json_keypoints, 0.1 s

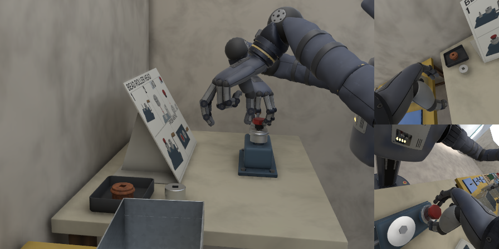R 400 -22 949, 0 1 -100, -60 80 1, 47, tips 15 16 124, 24 78 125, 7 78 126, -10 40 66, -21 39 60. L 482 329 1022, 0 0 -100, -97 -24 0, 64, tips 15 -7 124, 23 -86 126, 6 -87 126, -10 -41 66, -21 -39 60. Camera 465 1237 1215, 11 -97 -22, -99 -12 2
{"right": {"points": [400.2, -23.1, 1069.0, 420.1, -49.3, 948.8, 379.7, 4.4, 949.2], "thumb": [15.2, 15.6, 123.9], "index": [23.6, 77.9, 125.4], "middle": [6.6, 77.7, 125.5], "ring": [-9.7, 39.8, 66.1], "little": [-21.4, 39.1, 59.7]}, "left": {"points": [482.0, 328.2, 1141.8, 441.2, 318.5, 1021.6, 523.1, 339.0, 1021.9], "thumb": [15.2, -7.0, 124.3], "index": [23.4, -86.2, 125.6], "middle": [6.4, -86.7, 125.6], "ring": [-10.0, -40.5, 65.9], "little": [-21.3, -38.5, 59.5]}}

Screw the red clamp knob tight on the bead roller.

{"right": {"points": [399.6, -21.9, 1068.6, 430.3, -36.7, 948.7, 370.0, -6.7, 948.5], "index": [23.6, 77.5, 125.4], "middle": [6.5, 77.6, 125.5], "ring": [-9.8, 39.8, 65.8], "little": [-21.1, 39.2, 59.3]}, "left": {"points": [482.1, 328.6, 1141.9, 441.2, 318.9, 1021.9, 522.9, 339.2, 1021.9], "thumb": [15.2, -7.3, 124.3], "index": [23.9, -86.3, 125.6], "middle": [6.3, -86.8, 125.6], "ring": [-10.0, -40.5, 65.8], "little": [-20.9, -38.6, 58.8]}}
